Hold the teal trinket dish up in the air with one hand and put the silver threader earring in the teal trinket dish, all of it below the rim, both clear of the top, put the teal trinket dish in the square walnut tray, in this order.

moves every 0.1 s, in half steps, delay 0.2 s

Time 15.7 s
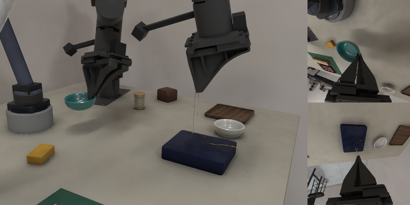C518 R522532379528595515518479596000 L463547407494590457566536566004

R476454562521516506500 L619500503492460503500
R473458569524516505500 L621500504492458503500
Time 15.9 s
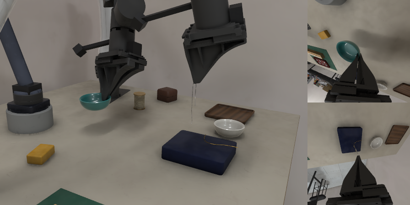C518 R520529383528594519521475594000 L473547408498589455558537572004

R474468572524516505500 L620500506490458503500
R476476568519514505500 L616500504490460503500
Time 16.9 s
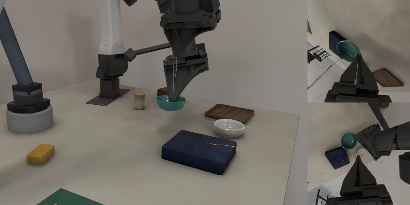C518 R513520404527590535537457582000 L511548410517586451521545587004

hold
hold
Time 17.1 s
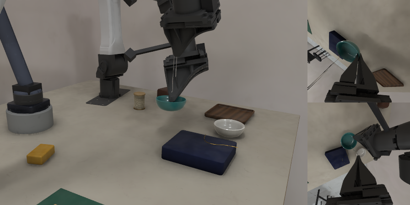C518 R513520404527590535537457582000 L511548410517586451521545587004

hold
hold
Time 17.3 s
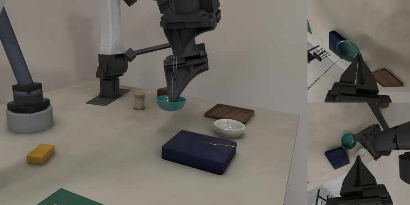C518 R513520404527590535537457582000 L511548410517586451521545587004

hold
hold
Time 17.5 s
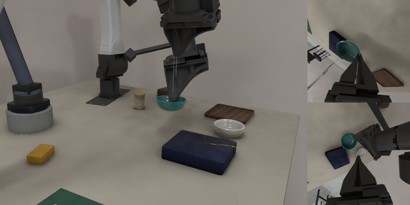C518 R513520404527590535537457582000 L511548410517586451521545587004

hold
hold
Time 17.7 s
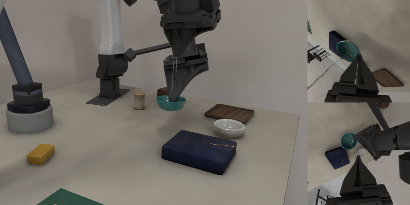C518 R513520404527590535537457582000 L511548410517586451521545587004

hold
hold
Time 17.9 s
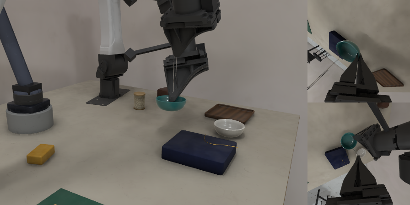C518 R513520404527590535537457582000 L511548410517586451521545587004

hold
hold
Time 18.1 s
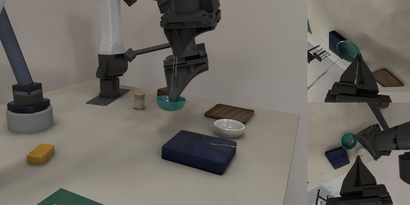C518 R513520404527590535537457582000 L511548410517586451521545587004

hold
hold
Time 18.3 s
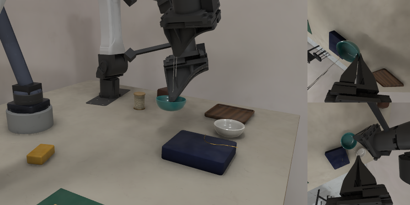C518 R513520404527590535537457582000 L511548410517586451521545587004

hold
hold
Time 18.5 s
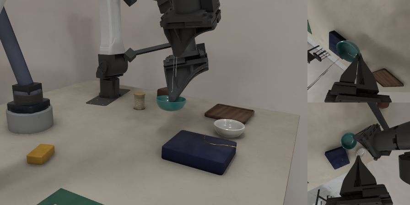C518 R513520404527590535537457582000 L511548410517586451521545587004

hold
hold
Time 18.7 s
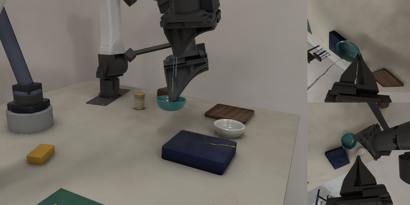C518 R513520404527590535537457582000 L511548410517586451521545587004

R500508506
R498522510
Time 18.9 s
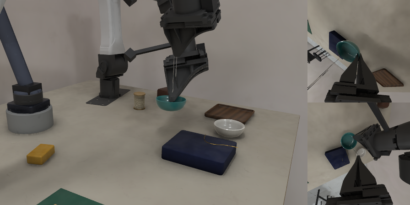C518 R513520404527590535537457582000 L511548410517586451521545587004

R498538512
R498546510
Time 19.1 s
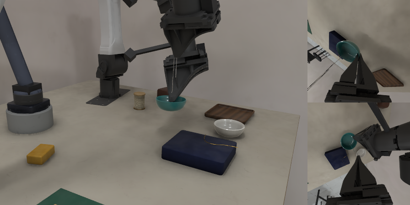C518 R513521404527590535537457582000 L511548410517586451521545587004

R500554506
R501556503
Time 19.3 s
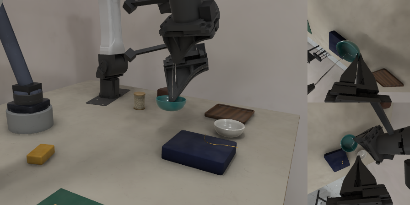C518 R512525405527590535537456582000 L511548410517586451521545587004

R502556501
R502556501
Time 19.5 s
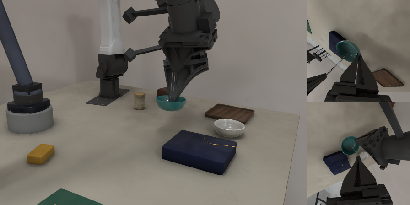C518 R512530406527590536537456582000 L511548410517586451521545587004

R502556501
R500552500
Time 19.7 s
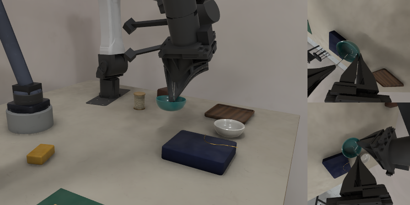C518 R512536406527590536537456582000 L511548410517586451521545587004

R500544500
R500534500500502500500
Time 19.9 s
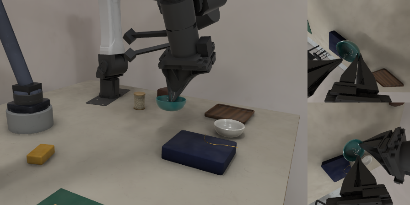C518 R512541406527590536537456582000 L511548410517586451521545587004

hold
hold
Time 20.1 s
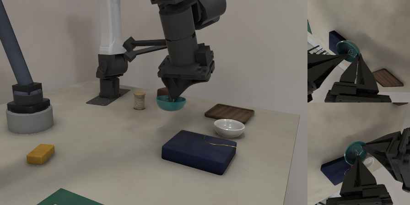C518 R512545406527589536537456582000 L511548410517586451521545587004

R499506497
hold
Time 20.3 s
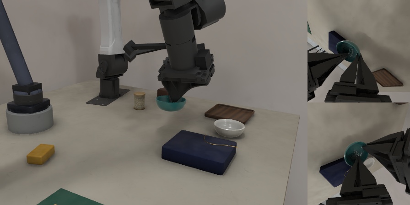C518 R513546406527589536537456582000 L511548410517586452520545587004

hold
hold
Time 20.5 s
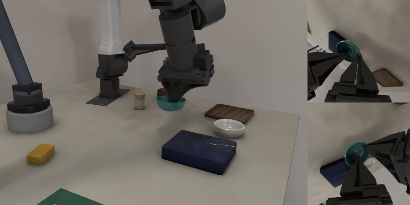C518 R512546406527589536537456582000 L511548410517586452520545587004

hold
hold
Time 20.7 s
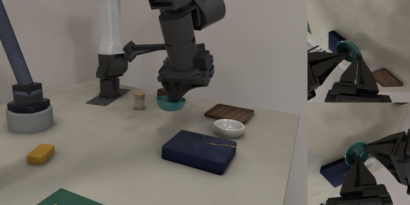C518 R512546406527589536537456582000 L511548410517586452520545587004

hold
hold
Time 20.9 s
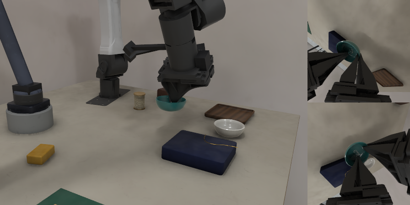C518 R512546406527589536537456582000 L511548410517586452520545587004

hold
hold
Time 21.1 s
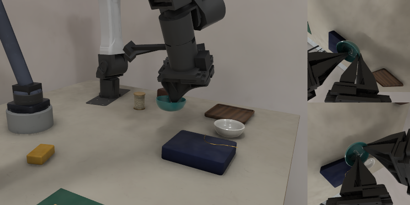C518 R512546406527589536537456582000 L511548410517586452520545587004

hold
hold
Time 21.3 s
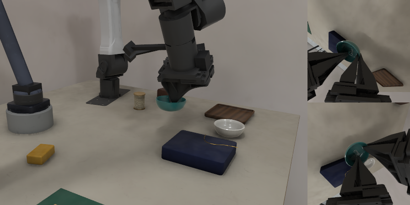C518 R512546406527589536537456582000 L511548410517586452520545587004

hold
R500502500498500499513
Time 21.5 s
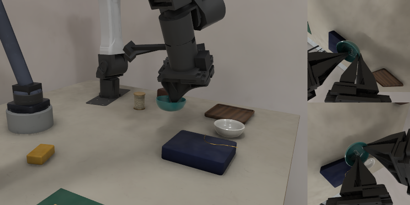C518 R512546406527589536537456582000 L511548410517586452520545587004

hold
hold
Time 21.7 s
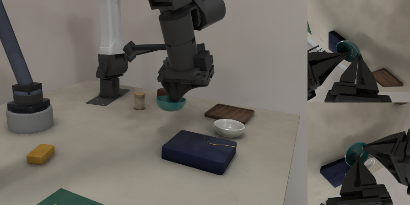C518 R512546406527589536537456582002 L511548410517586452520545587004

R501502498
R501500498
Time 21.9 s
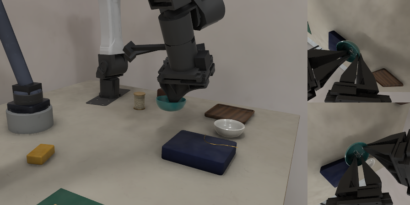C518 R512546406527589536537456582013 L511548410517586452520545587004

R499490497
R500478496
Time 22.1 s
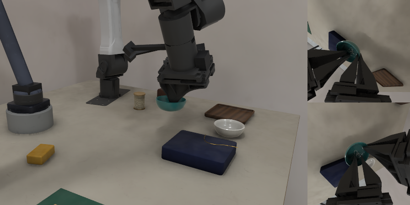C518 R512546406527589536537456582013 L511548410517586452520545587004

R496464494500500500500
R492456493
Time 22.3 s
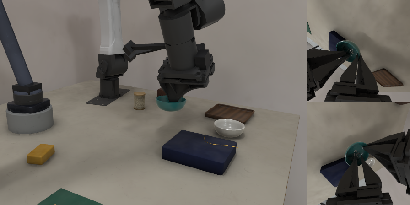C518 R512545406527589535537456582013 L511548410517586452520545587004

R491456490
R492462488
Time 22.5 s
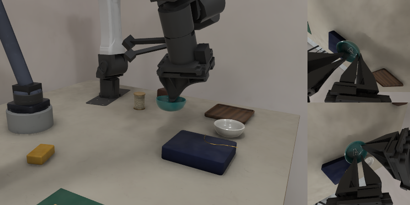C518 R512542405527589536537456582013 L511548410517586452520545587004

R495474492
hold
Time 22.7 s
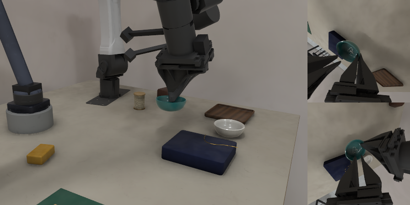C518 R511538404527589535537456582013 L511548410517586452520545587004

hold
hold
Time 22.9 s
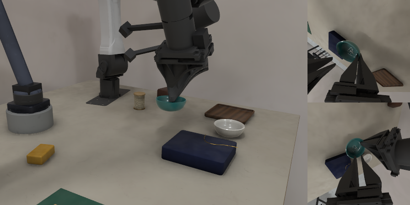C518 R511536404527589535537456582013 L511548410517586452520545587004

R492496488500500500509 L511498504497496501500
R484492475500500500531 L526498516498490499500
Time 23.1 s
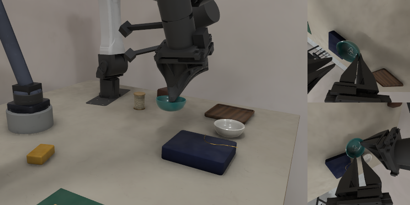C518 R511536404527590535537456582013 L511548410517586452520545587004

R470490454 L545498534500482500500
R459488439500500500530 L561498547502474501500
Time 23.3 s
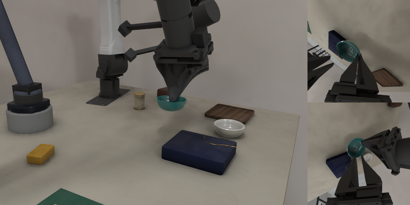C518 R510535402527590535537456582026 L513548411517586452519545587004

R454486431 L576498559502468501500
R453486433500500500509 L583500568502464501500
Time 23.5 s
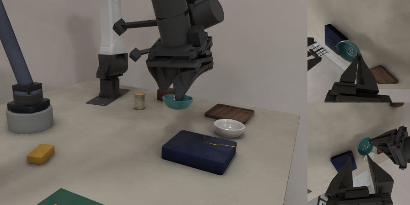C518 R507534398527590535538456582055 L517548415521586454513544589004

R463488445 L587500574503462499500
R472492461 L586502576504462500500
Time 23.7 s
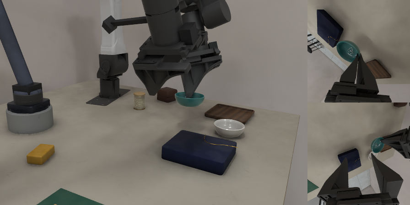C518 R503533391527590535538457582075 L525548421525587457503544590004

R485496479 L584506576504462501500
L579510573504464501500
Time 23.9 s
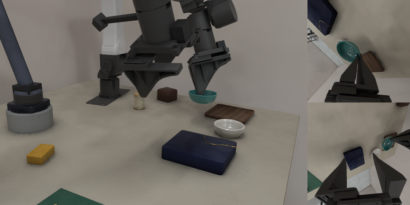C518 R500532386528590535538457582075 L533548428531587461493542590004

R497500497 L566516562502468501500
L554520549502472501500
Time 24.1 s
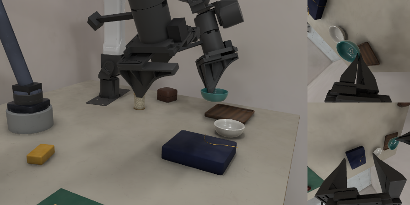C518 R498532385528590535538457582075 L541549435535588467482541589004

L540522535502478501500
L527520523500484500500
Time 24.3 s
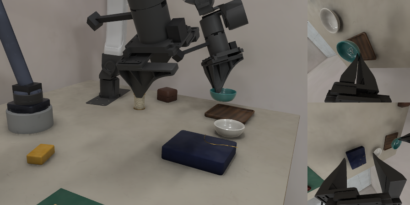C518 R498532385528590535538457582075 L546550440537588471473540588004

L515512512500490500500
hold
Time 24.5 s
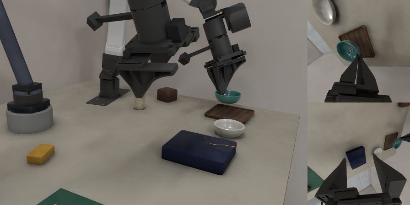C518 R498532385527590535538457582075 L550553444539589475467539586004

hold
hold
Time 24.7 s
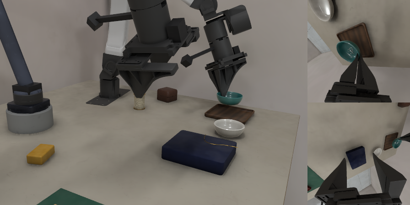C518 R498532385527590535538457582075 L551554444539589476465539585004

L506512500
L511522500501500498500
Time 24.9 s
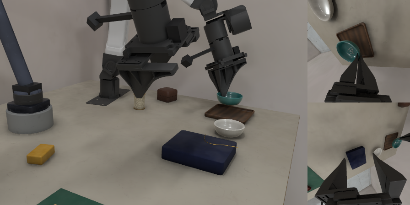C518 R498532385527590535538457582075 L551554444539589476464539585004

L511528498503500499500
L509526499
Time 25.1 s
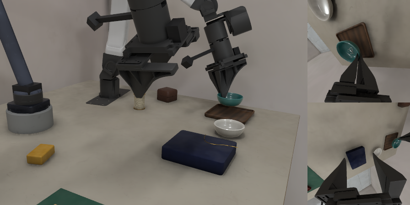C518 R498532385527590535538457582075 L551555444539589476464539585004

L504522500
L503516499
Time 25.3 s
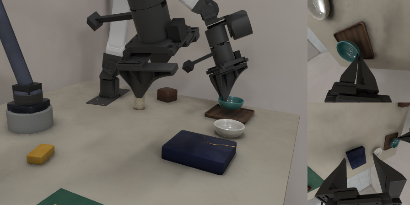C518 R498532385527590535538457582075 L552558444540589477465538585004

L501514498
L500514500
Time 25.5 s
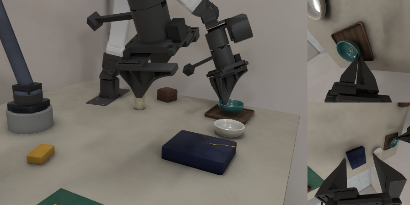C518 R498532385527590535538457582075 L552560444539589477464538585004

hold
hold
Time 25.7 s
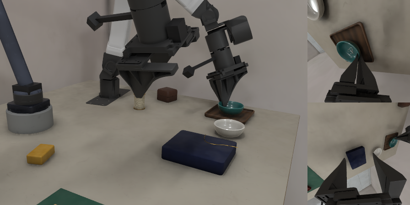C518 R498532385527590535538457582075 L552561444540589477465538585004

hold
L500502500500498500514
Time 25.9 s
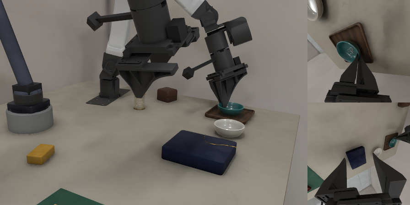C518 R498532385527590535538457582075 L552561444540589477465538585004

hold
hold
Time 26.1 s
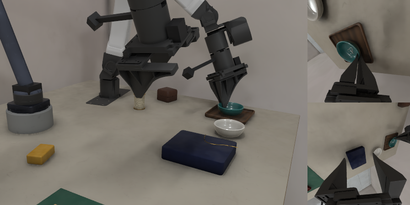C518 R498532385527590535538457582075 L552561444540589477465538585004

hold
hold
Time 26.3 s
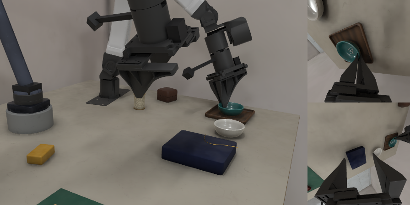C518 R498532385527590535538457582075 L552561444540589477464539585004

hold
L499500502
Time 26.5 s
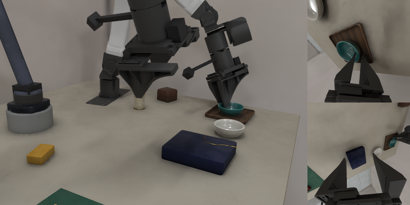C518 R498532385527590535538457582075 L552561444540589477464539585018

L494490504
L486476508502500501515
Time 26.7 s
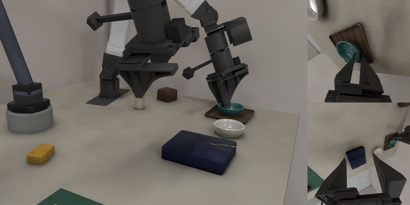C518 R498532385527590535538457582075 L552561444540589477464539585018

L473460513
L460448519500500500531
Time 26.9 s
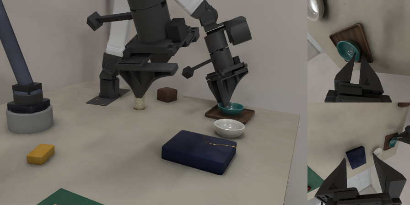C518 R498532385527590535538457582075 L552560445540589477464539585022

L448442525
L441444526500500500521
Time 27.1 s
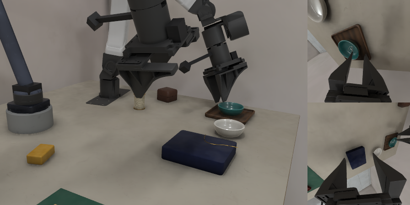C518 R498532385527590535538457582075 L549556446540589477464538585043

L449454521
L462468515
